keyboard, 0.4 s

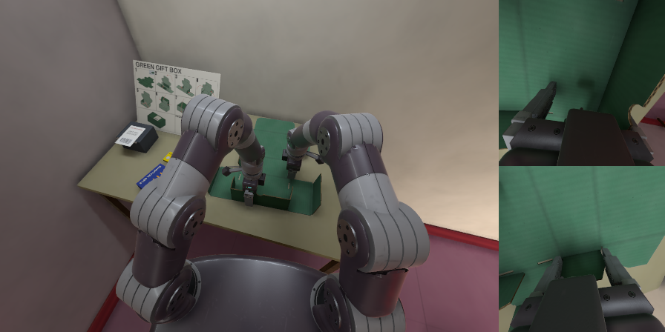R 176 672 506, 9 97 22, 21 -24 95, 75. L 10 696 404, 0 100 -1, -21 -1 -98, 94. Base. Head 6 53. Camera 711, 0 80 61, 100 0 0

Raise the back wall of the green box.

R> a5 r8 s11 i16 e1 l6 x6
